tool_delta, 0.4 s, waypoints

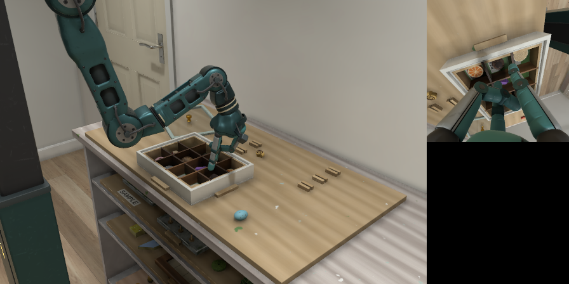R 10 590 1075, -23 97 3, -97 -23 11, 41, tips 0 29 107, 28 16 164, -21 12 163. Base. Camera 694, 0 45 90, 100 1 0

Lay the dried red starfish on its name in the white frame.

R500502493500500500508t500500500i508505500m488507501 B500500500
